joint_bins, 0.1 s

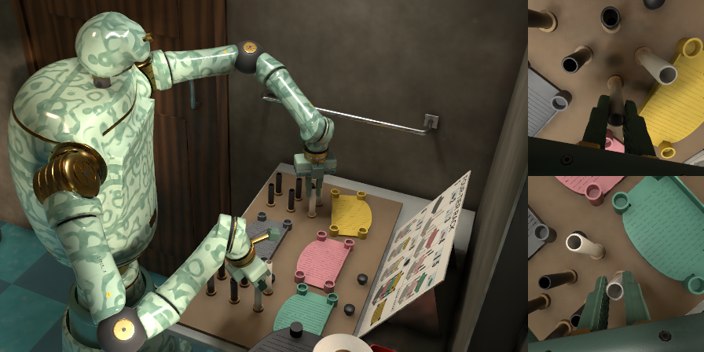R joints 42 44 -46 122 83 -103 45, 450 -165 102, 28 26 -93, 69 -72 1, 17. L joints 104 29 -120 78 122 -75 170, 564 207 102, 1 0 -100, 97 24 1, 17. Torso joints 316. Base. Camera 552 -1130 1114, -8 81 -59, 99 11 2

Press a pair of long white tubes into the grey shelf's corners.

135 129 127 131 137 122 135 0 131 129 128 130 130 126 129 0 128 128 128 128
